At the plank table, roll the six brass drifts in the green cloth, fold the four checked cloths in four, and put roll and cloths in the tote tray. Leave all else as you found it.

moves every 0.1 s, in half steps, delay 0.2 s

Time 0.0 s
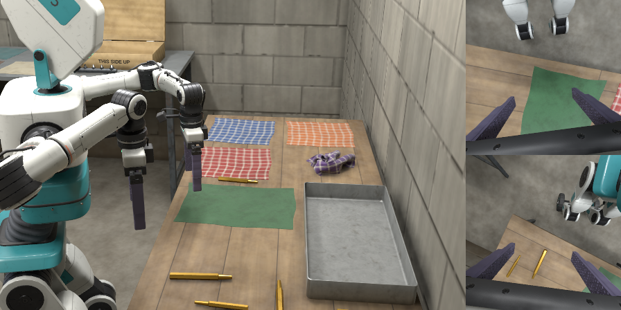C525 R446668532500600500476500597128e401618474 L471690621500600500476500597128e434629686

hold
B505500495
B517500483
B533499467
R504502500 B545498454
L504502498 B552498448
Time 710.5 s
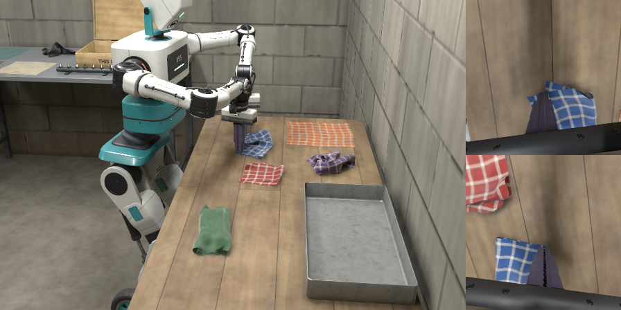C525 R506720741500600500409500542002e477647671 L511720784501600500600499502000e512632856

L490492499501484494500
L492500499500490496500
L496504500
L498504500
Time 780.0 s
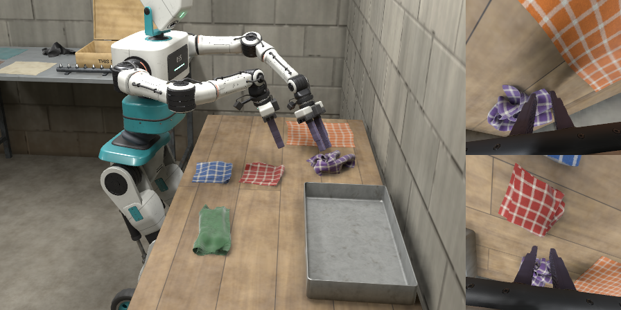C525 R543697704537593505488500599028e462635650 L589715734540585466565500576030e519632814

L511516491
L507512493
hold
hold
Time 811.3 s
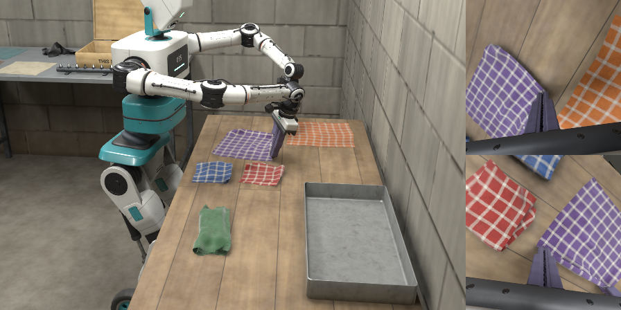C525 R538717725477596513470480593002e484645689 L543716778475596491583526549002e517628841

hold
R504502498500500498532 L504504504502500498532e500496498
R508500497 L506502503e500492496
R508500497498500498500 L508502501500500498500
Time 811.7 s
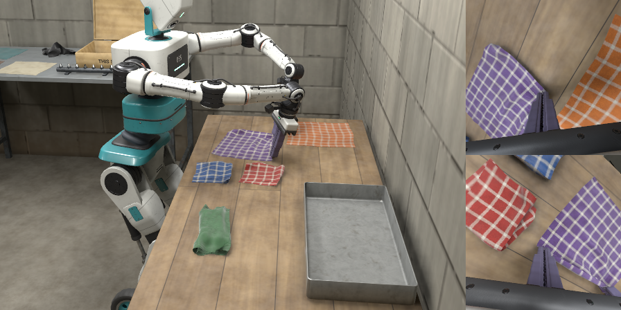C525 R538717725477596513470480593002e484645689 L543716778475596491583526549002e517628841

R508500499498500496500 L508502499500500498500
R508500499 L508502499500500496500
R508500499500500498500 L506500499
R508500501500500498500 L506500501
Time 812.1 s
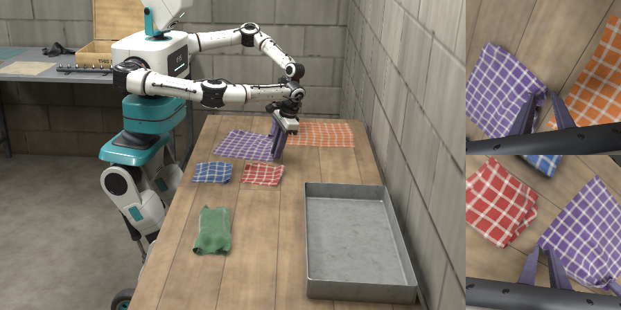C525 R540716725479597512469481593032e484645689 L545716778476597491583525549034e517628841

R508500499500500496500 L508500501500500498500
hold
hold
hold
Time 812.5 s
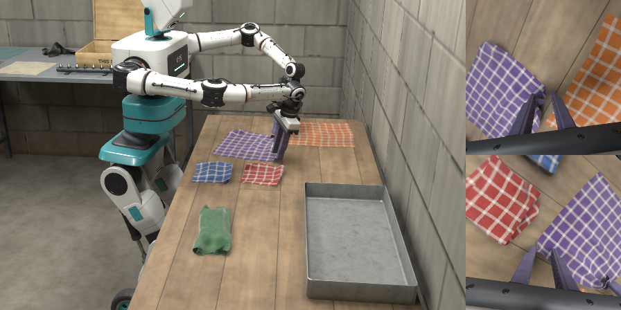C525 R542716724481597512469482593034e485644690 L546716778478597491584524549034e517628841

R500500502
R500498502500498500500 L500498500
R500486500502486496500 L500486502500508496500
R498474500503474492500 L500474504499518490500
R496470500503470488500e492476467 L496470504499522488500
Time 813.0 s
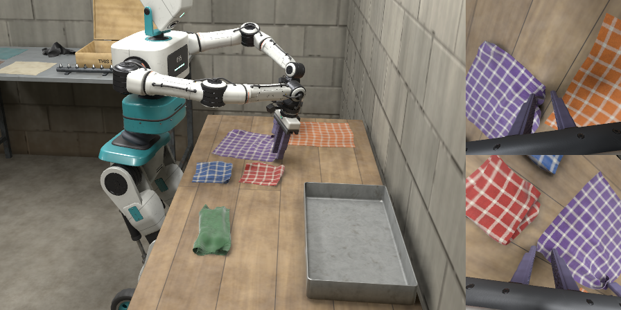C525 R542716725481597512467482593034e485644690 L546716778478597491584523549034e517627841

R492472503503468488500 L493472507497522490500
R480476502501468490500 L489476507497524492500
R468480504499468492500 L483482510499526492500
R460484505499468492500 L477486511501528492500
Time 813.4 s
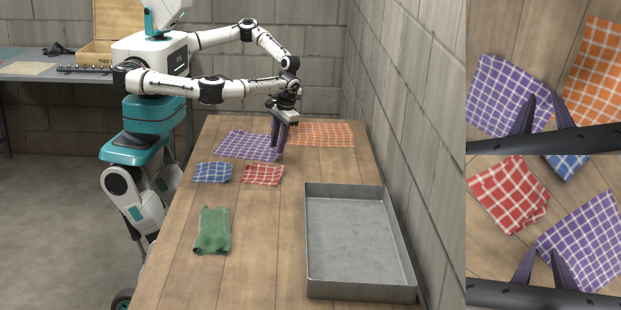C525 R540710725487599510445485582034e483640683 L545710780485599492593517533034e515623845

R454488505499466492500 L473488511501530492500e490480517
R450490506499466494500 L471490511501530492500
R448492506499468494500 L469492512501528492500
R448496506499468492500 L469496512501528494500
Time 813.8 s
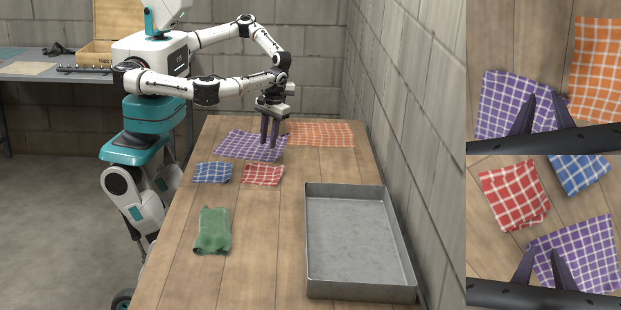C525 R531706726492599506425490565034e479638674 L540706782490599495599510512034e513620849

R448500506497466494500 L467500512501530494500
R444510506497466494500e487494477 L461508511501530492500
R442518507495468495500 L457516511503526492500
R448518506498474496500 L461518509504522496500
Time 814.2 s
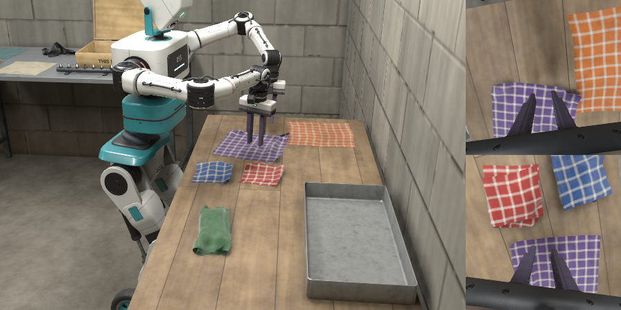C525 R519706727497600503410496544034e476637667 L533706785496600498599504489034e511618854

R460516503498480496500 L470516505502518498500
R478508503498488498500 L484510504502510498500
hold
R500500500
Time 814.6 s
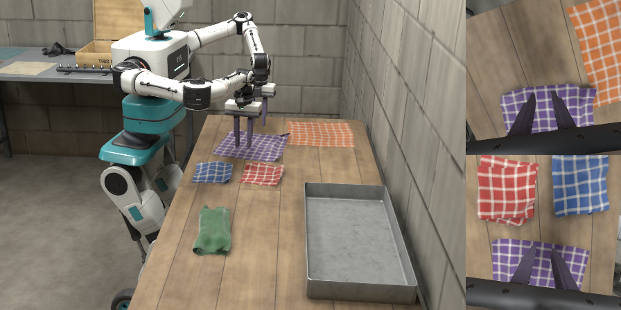C525 R509710728501600500404501527034e473637663 L525710786500600500597500474034e510619856

hold
R500502500 L500502500
R500514500 L500514502e502500496
R502528500 L502528504
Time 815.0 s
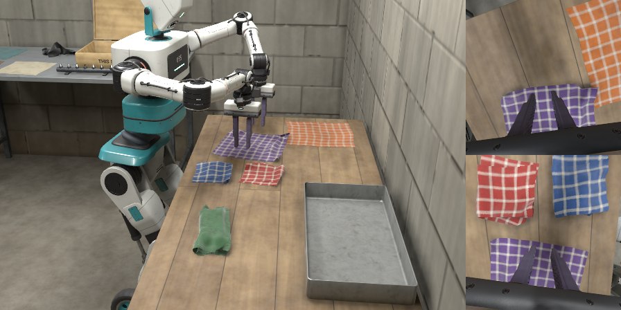C525 R509710728500600500404500526034e473637663 L525710787500600500597500474034e510619856

R502534498500502500500 L504532502500502500500
R502532498 L504532504
R502528498 L504530504
R500526500 L504526504
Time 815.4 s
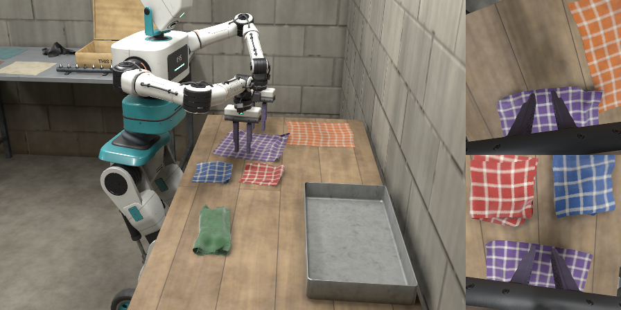C525 R509716728500600500404500527034e473640663 L526715787500600500596500473034e511620855

R500520500 L502520502
R500514500 L500512502
L502506500
hold
